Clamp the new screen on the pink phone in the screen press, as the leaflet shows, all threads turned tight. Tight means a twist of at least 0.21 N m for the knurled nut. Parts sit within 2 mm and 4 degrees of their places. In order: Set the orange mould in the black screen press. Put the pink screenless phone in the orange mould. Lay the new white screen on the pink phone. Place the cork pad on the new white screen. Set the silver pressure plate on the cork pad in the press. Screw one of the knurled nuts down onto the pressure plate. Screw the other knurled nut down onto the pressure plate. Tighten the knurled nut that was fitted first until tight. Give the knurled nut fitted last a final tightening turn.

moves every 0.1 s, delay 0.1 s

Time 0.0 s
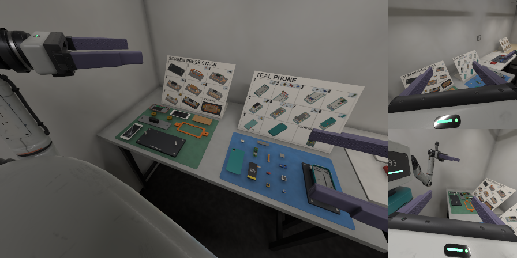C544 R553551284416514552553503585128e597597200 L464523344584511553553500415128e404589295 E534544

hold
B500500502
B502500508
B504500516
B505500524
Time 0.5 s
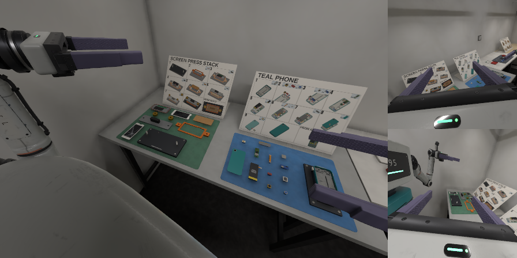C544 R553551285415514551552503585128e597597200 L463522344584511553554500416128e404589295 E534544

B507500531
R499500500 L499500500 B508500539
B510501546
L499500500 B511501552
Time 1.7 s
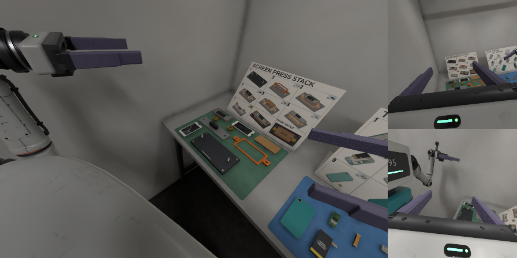C544 R550553285414514549550503587128e595599199 L458525342582511556556500417128e403591293 E534544

B518502582
B517502582
R499500500500500500500 B517501581
B517501578
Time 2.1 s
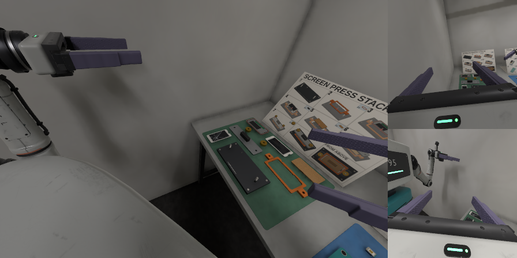C544 R545551286412514546547503588128e595597205 L452523339581511558558500419128e397589287 E534544

B517501575
B516501572
B514501569
B513501564
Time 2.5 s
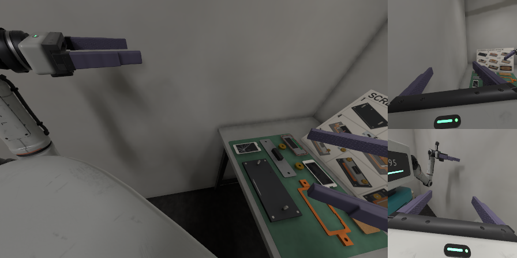C544 R551552293414514550550503586128e596598207 L460524350583511555555500416128e404590302 E534544

B513501558
R501500500 B512501552
B510500546
B508500539
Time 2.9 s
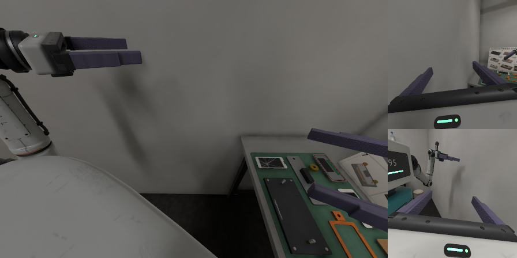C543 R548551288414514549550503587128e594596203 L457522345583511555555500417128e400589296 E534544

L501500499 B507500532
R501500499 L501500500 B505500524
L501500501 B503500517
B502500509
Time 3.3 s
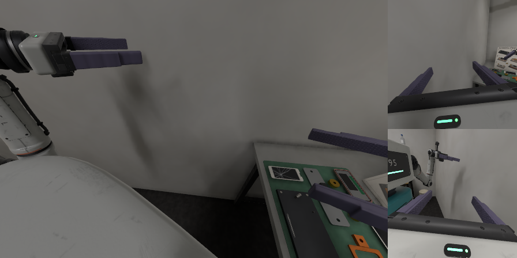C544 R551552287415514551552503586128e596598203 L461524345584511554554500416128e402590296 E534544

L501500500
L501500500
hold
hold
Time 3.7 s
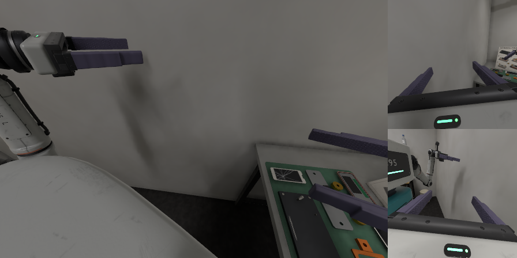C544 R552552286416514552553503585128e595598202 L463524345584511553553500415128e403590297 E534544

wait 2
E493501
E474503
E444506
E412510
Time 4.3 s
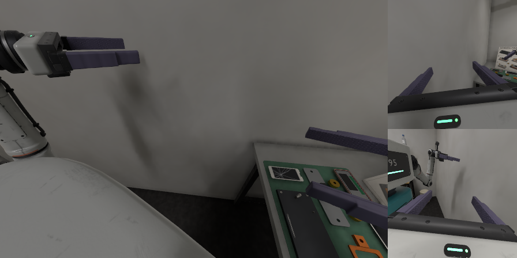C544 R551552287415514550551503586128e596598204 L461524345583511554554500416128e402590295 E530544

E383513
E362515
E350517
E349517
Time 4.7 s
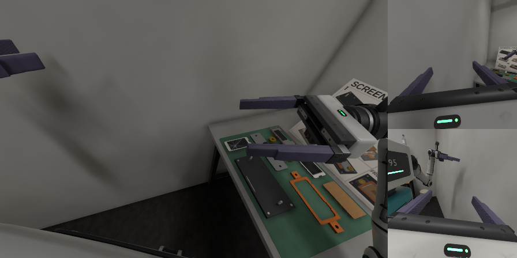C546 R530553299402514514515503599128e603599240 L424525319556511582582500443128e389591250 E501547

E358516
E377513
E406510
E440507
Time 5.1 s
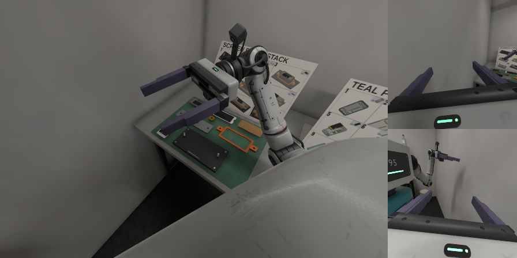C550 R478551303414514451451503587128e572597300 L383523254495511599600500505128e396589178 E470551

hold
hold
hold
hold
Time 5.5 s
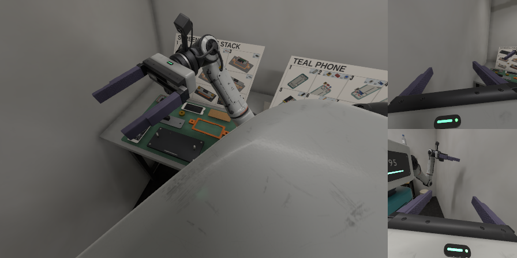C553 R462548293429514431431503572128e554594314 L382519222470511595595500530128e414586152 E458552

hold
hold
R507506507501505496472
R515512515502509491500
R520515520502511489500
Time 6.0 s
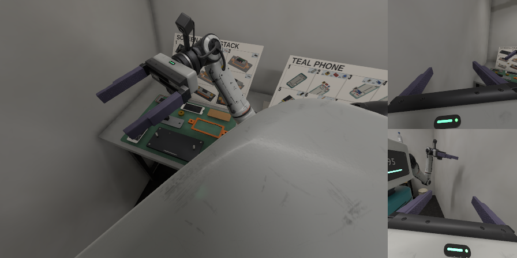C554 R465550296426520436436506577128e559593315 L382519221469511595595500531128e414586151 E458552

R521517522502513488500
R522517522503513488500
R523517521503513488500
R523517522502513487500e528491497
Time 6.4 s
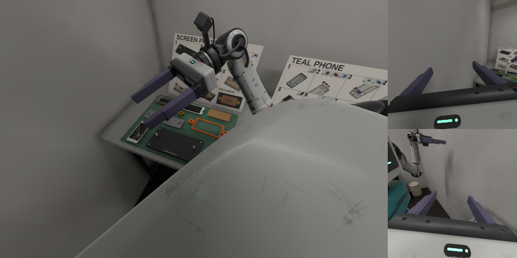C554 R473557304420534451452512587100e571590315 L382519221469511595595500531128e414586151 E458552

R523517522502513487500
R523517522503513488500
R524518522503513488500
R524518522503513487500
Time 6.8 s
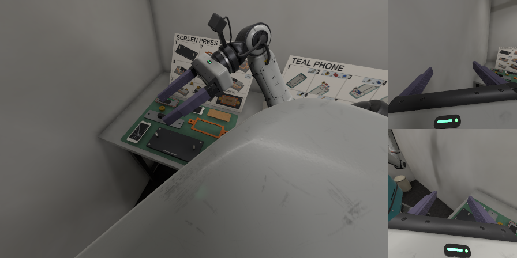C554 R485565315420552471476516596100e585585312 L382519221469511595595500531128e414586151 E458552

R524517522502513487500
R525517522502513487500
R525517522503513487500
R525516522503513488500
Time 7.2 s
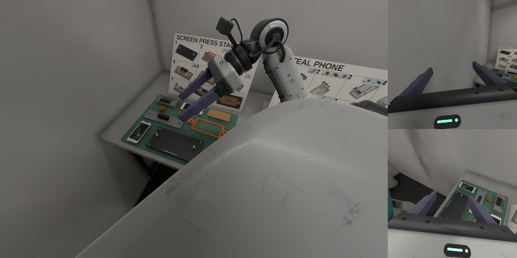C554 R494572324426566487496516599100e592581311 L382519221469511595595500531128e414586151 E458552

R526516522503513488500
R526516522502513487500
R526517522502513487500
R526518521503513487500
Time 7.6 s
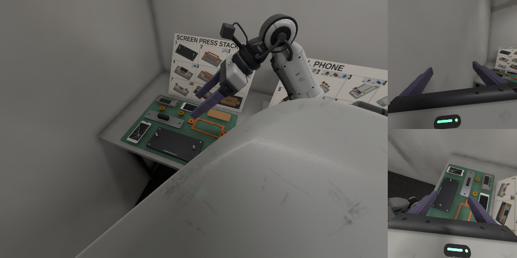C552 R510581337441580505521510597100e601577312 L384520223470511595595500531128e416587154 E458552

R525519520503513487500e512489498
R523522518503513489500e515486495
R520527516502511490500
R515534512501506494500
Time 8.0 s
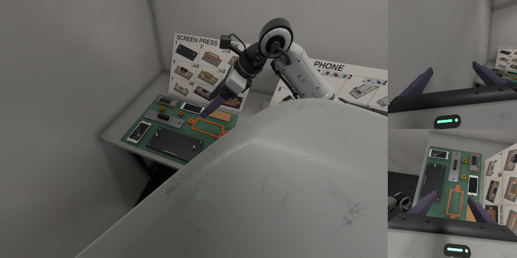C554 R518590343457589517540501592100e604572307 L382519221469511595595500531128e414586151 E458552

R510538508
R505533504
R502523501
R500512500
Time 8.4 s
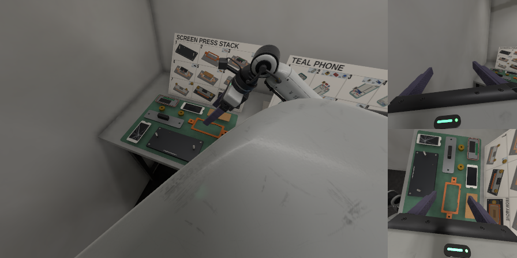C552 R523605347459589518541500591100e607579301 L384520223470511595595500531128e416586154 E458552

hold
R500500500
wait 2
R498509501500500500497
R496519502
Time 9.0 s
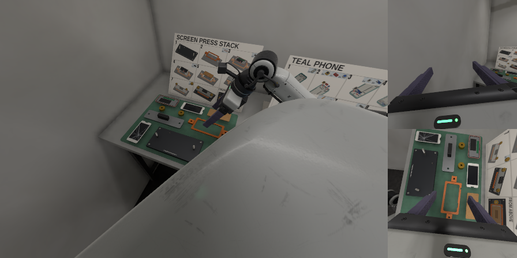C554 R520605345459589519541500591100e605579298 L382519221469511595595500531128e414586151 E458552

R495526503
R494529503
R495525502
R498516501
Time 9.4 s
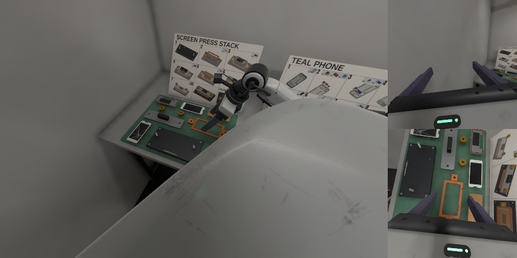C554 R518617346459590518541500591097e604581295 L382519221469511595595500531128e414586151 E458552

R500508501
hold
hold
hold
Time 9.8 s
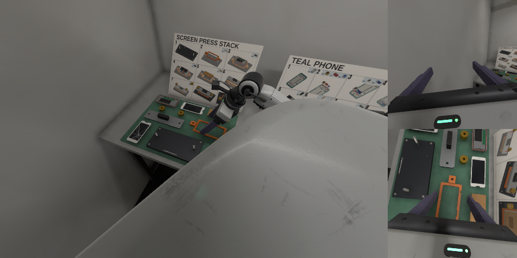C554 R518620347459589518541500591097e604582294 L382519221469511595595500531128e414586151 E458552

R503500495
R506501491
R505501493
hold
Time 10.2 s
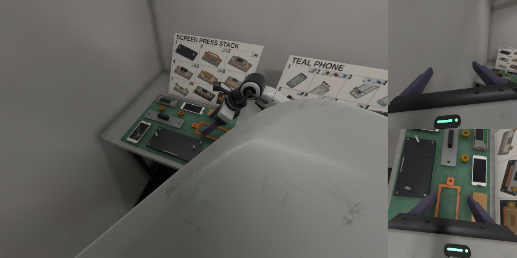C554 R519620345459589518541500591097e605582292 L382519221469511595595500531128e414586151 E458552

hold
hold
hold
R503499496
R506499492500499499500
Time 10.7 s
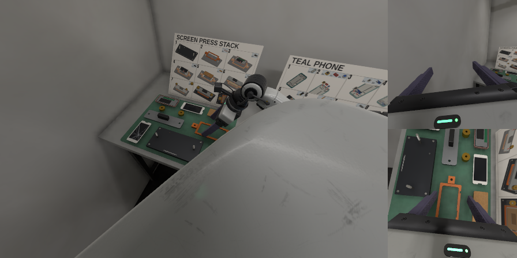C554 R519620344459589519541500591097e606582290 L382519221469511595595500531128e414586151 E458552

R506500492
R504500494500499500500
R502500496
hold
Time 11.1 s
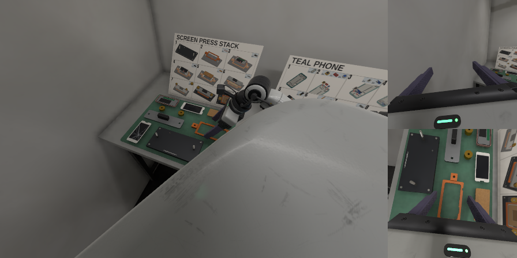C554 R521620341459590518540500592097e607582288 L382519221469511595595500531128e414586151 E458552

hold
hold
R500505500500499500492
R500509499
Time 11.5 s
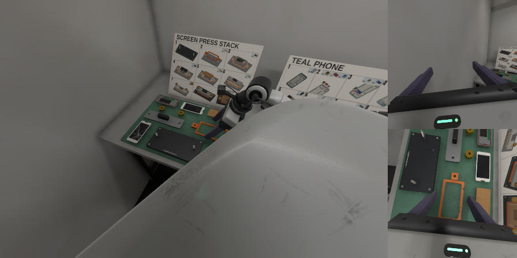C554 R522621341459590518540500592097e608582287 L382519221469511595595500531128e414586151 E458552

R501510499
R501508500
R500505500
hold
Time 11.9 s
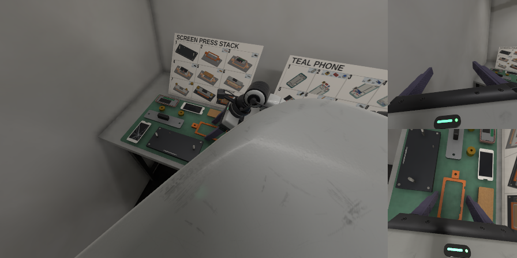C554 R522624340459590518539500592089e608583285 L382519221469511595595500531128e414586151 E458552

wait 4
R500500500500500500495
hold
hold
hold
R500500500500500500495
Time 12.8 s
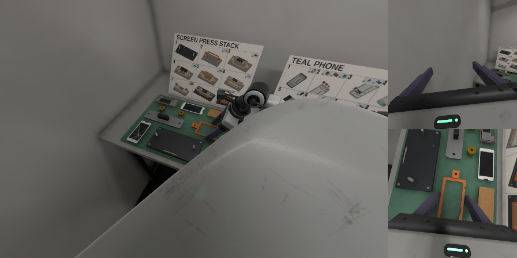C554 R522624340459590518539500592084e608583285 L382519221469511595595500531128e414586151 E458552

hold
R500500500500500500495
hold
R500500500500500500495
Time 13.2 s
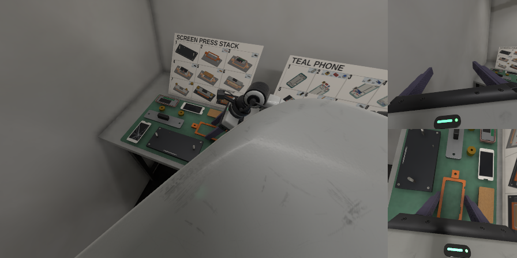C554 R522624340459590518539500592076e608583285 L382519221469511595595500531128e414586151 E458552

hold
R500500500500500500495
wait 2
R500489500
R499478500
R496467499
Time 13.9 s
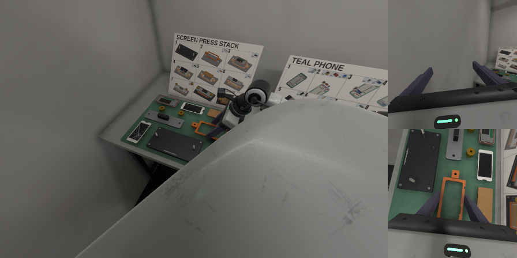C554 R522621340459589518539500592076e608582286 L382519221469511595595500531128e414586151 E458552

R491462497
R477472491500499500500
R463487485
R457496482500499500500
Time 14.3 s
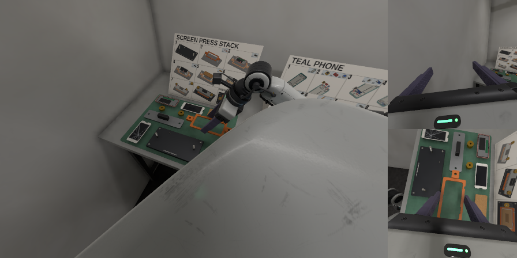C552 R517609340460590518539499592076e608579299 L384520223469511595595500531128e416587154 E458552

R456499481e471501535
R455500481499498501500e460513528
R454501481e453521522
R457503482500499501500
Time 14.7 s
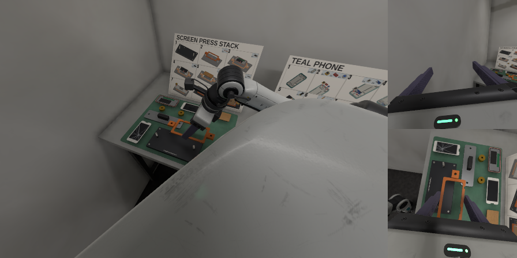C552 R495609331460590517538499593076e589582317 L384520223469511595595500531128e416587154 E458552

R462504484
R475508489
R489511495
R497509499
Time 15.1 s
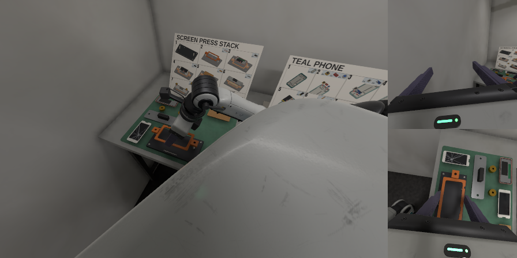C554 R482612324459590517537499593076e575587316 L382519221469512594595500531128e414586151 E458552

hold
hold
hold
hold
R500501500500499500500
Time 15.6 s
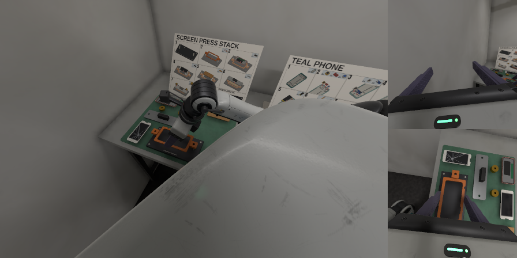C554 R481612324459590517537500593076e575587316 L382519221469511595595500531128e414586151 E458552

R500503500
R500505500
R500505500
R500506500
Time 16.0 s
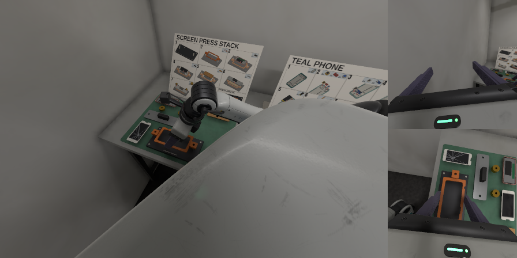C554 R481614324459590517536499593076e576587316 L382519221469511595595500531128e414586151 E458552

R500506499
R500506500
R500506500
R500505500
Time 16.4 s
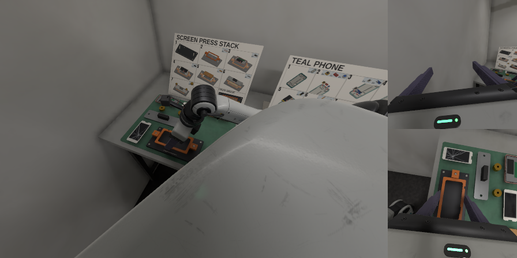C554 R481617324459590516536500593076e577588314 L382519221469511595595500531128e414586151 E458552

R500505500
R500505499
R500505499
R500506500
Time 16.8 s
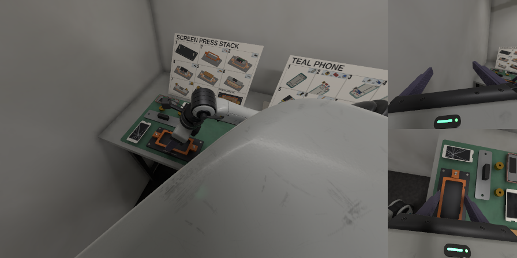C554 R481619324459590517536499593076e578588314 L382519221469511595595500531128e414586151 E458552

R500506500
R500505500
R500503500
hold
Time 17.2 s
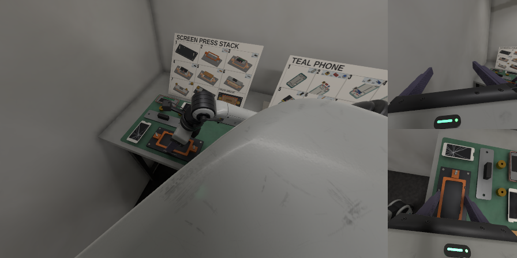C554 R481621324459590516536500593076e579588313 L382519221469511595595500531128e414586151 E458552

hold
R500500500500500500510
R500500500500500500508
hold
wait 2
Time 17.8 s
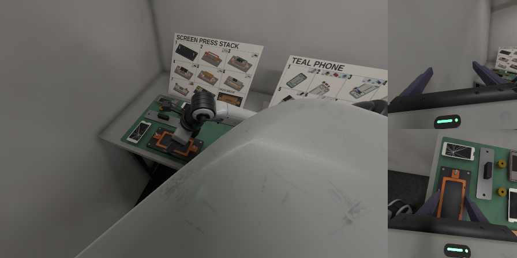C554 R481621324459590516536499593084e579588313 L382519221469511595595500531128e414586151 E458552

hold
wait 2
R500489500500500501500
R499478501500500501495
R496472511501500501500
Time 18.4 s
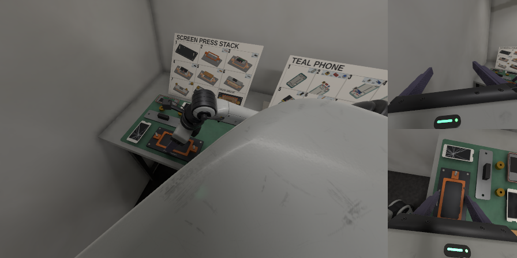C554 R481617324458589516536500593084e578587314 L382519221469511595595500531128e414586151 E458552

R492472523501500502500
R489484535e488494512
R487497544500500502500e490497508
R486502548501500502500e491497507
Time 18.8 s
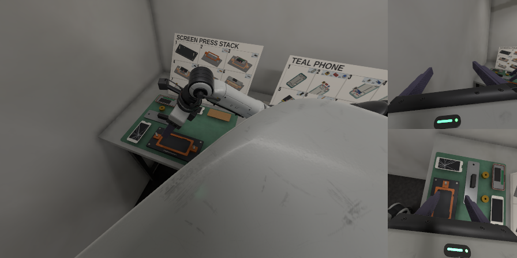C552 R479610341456588517536500593079e575586322 L384520223469511595595500531128e416587154 E458552

R486502549501501502500
R485502548501501502500
R485503548502500503500
R486503549
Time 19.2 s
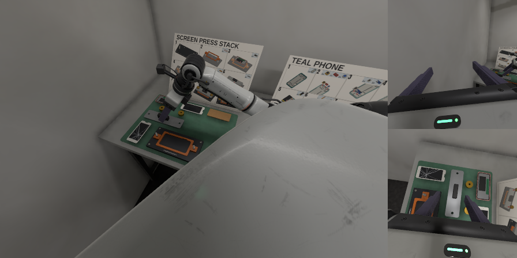C554 R471610357454587517536501593079e568583323 L382519221469511595595500531128e414586151 E458552

R486503549502500502500
R485503548502501503500
R486503548
R487506546501500502500
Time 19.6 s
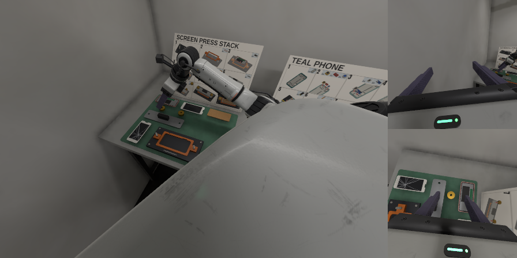C554 R464612381451585519537501593079e556578329 L382519221469511594595500531128e414586151 E458552

R488509540
R492513526502501501500e482499501
R497514513
R500511504
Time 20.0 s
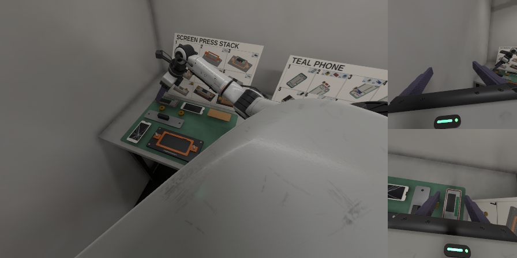C554 R461616393450584519537501593079e549577330 L382519221469511594595500531128e414586151 E458552

R500505501
hold
hold
hold
